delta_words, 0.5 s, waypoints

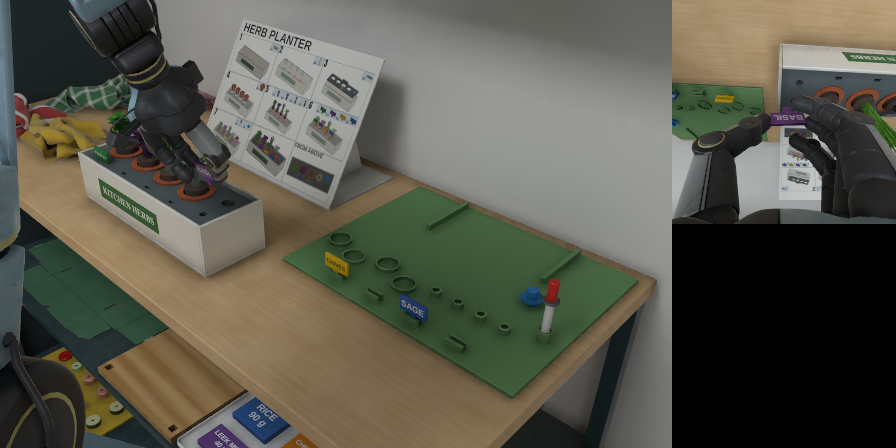R -203 464 954, 27 91 32, -72 -3 69, 44, tips 0 -29 175, 30 19 175, 0 39 179, -30 19 176. Base. Camera 662, 0 51 86, 100 0 0

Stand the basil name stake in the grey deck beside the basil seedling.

R left 161 up 1 away 115 tipaway 6 tipright 5 close 15t500513495i500500500m500478495r500500500
